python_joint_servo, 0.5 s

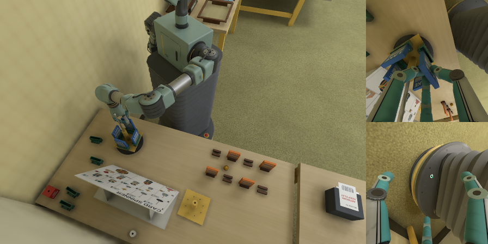R joints -20 36 -57 44 -54 32 36, -77 -314 407, -12 48 -87, 42 82 39, 142, tips 0 -82 147, 71 41 147, -71 41 147. L joints 93 11 -105 87 -116 102 -104, 488 36 900, -8 13 -99, -83 -55 -1, 8, tips 0 15 147, 8 -7 145, -8 -7 145. Torso joints 365. Base. Camera 620 704 1820, -34 -41 -85, -76 66 -1
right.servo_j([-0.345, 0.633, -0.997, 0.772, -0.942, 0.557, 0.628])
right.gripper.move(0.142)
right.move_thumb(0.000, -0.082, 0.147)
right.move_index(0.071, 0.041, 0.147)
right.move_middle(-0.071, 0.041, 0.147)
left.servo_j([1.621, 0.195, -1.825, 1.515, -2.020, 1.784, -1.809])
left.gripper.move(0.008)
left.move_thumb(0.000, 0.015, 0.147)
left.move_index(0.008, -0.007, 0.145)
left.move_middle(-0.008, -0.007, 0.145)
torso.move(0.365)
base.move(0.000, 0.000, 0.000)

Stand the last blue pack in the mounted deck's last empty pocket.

left.servo_j([1.620, 0.194, -1.826, 1.514, -2.020, 1.783, -1.809])
left.gripper.move(0.000)
left.move_thumb(0.000, 0.006, 0.143)
left.move_index(0.004, -0.003, 0.142)
left.move_middle(-0.004, -0.002, 0.142)
